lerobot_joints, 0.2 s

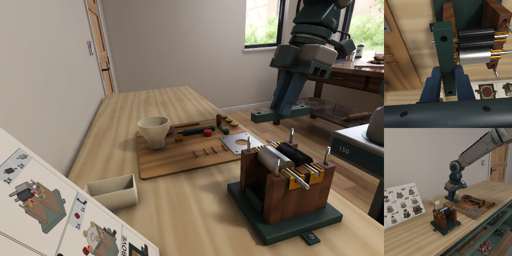R joints 29 7 37 113 -11 42 16, 533 32 204, 33 -1 -94, 3 100 0, 19. Torso joints 491. Base. Camera 824 374 342, -25 -89 -39, -95 30 -6
{"j1.pos": 28.9, "j2.pos": 7.5, "j3.pos": 36.7, "j4.pos": 113.4, "j5.pos": -11.2, "j6.pos": 42.2, "j7.pos": 15.5, "grip.pos": 18, "t1.pos": 490.5, "forward.pos": 0.0, "left.pos": 0.0, "turn_left.pos": 0.0}

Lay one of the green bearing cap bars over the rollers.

{"j1.pos": 28.4, "j2.pos": 6.4, "j3.pos": 37.0, "j4.pos": 115.5, "j5.pos": -10.6, "j6.pos": 41.2, "j7.pos": 16.4, "grip.pos": 9, "t1.pos": 490.6, "forward.pos": 0.0, "left.pos": 0.0, "turn_left.pos": 0.0}
